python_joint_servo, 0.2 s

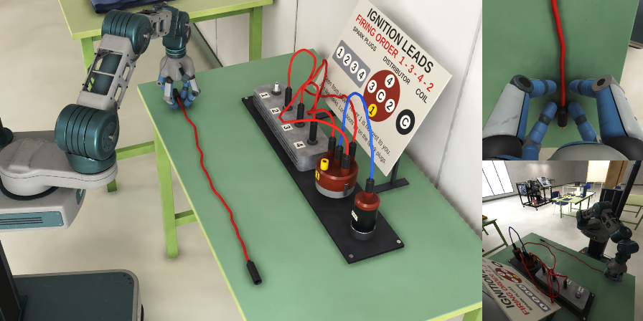R joints 12 -79 52 68 0 60 -83, 419 419 18, 0 0 -100, -86 50 0, 35, tips 0 -27 158, 27 0 157, 0 27 157, -27 0 157. Torso joints 529. Base. Camera 477 -1246 1204, 6 75 -65, 100 -8 0
arm.servo_j([0.213, -1.372, 0.912, 1.188, -0.006, 1.043, -1.451])
arm.gripper.move(0.035)
arm.move_thumb(0.000, -0.027, 0.158)
arm.move_index(0.027, 0.000, 0.157)
arm.move_middle(0.000, 0.027, 0.157)
arm.move_ring(-0.027, 0.000, 0.157)
torso.move(0.529)
base.move(0.000, 0.000, 0.000)

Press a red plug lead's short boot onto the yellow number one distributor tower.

arm.gripper.move(0.026)
arm.move_thumb(0.000, -0.022, 0.158)
arm.move_index(0.023, 0.000, 0.157)
arm.move_middle(0.000, 0.023, 0.157)
arm.move_ring(-0.022, 0.000, 0.157)
